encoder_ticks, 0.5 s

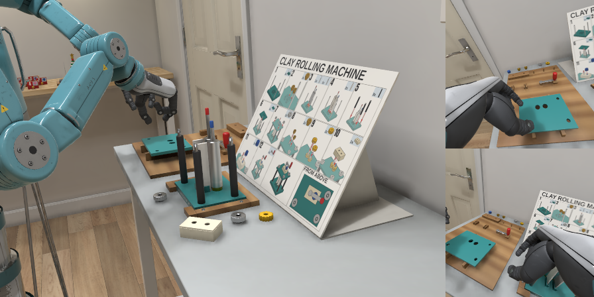R joints 18 13 -40 121 9 -78 59, 416 1 157, 1 48 -88, 100 -2 0, 13, tips 15 26 123, 16 64 124, 6 43 74. L joints 92 69 -123 126 22 -44 118, 426 250 145, 7 -42 -91, -95 -31 7, 23, tips 15 -19 125, 15 -70 125, 6 -43 74. Torso joints 381. Base. Camera 215 -1036 393, 31 91 -29, 94 -34 -8
2257,2194,1592,3423,2146,1160,2717,13,15,26,123,16,64,124,6,43,74,3096,2838,647,3482,2302,1551,3385,23,15,-19,125,15,-70,125,6,-43,74,381,0,0,2048

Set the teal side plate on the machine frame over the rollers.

2304,2146,1477,3161,2119,1456,2857,16,16,25,124,15,70,125,6,43,74,3031,2872,619,3205,2268,2077,3274,17,16,-24,125,16,-69,126,6,-43,75,381,0,0,2048
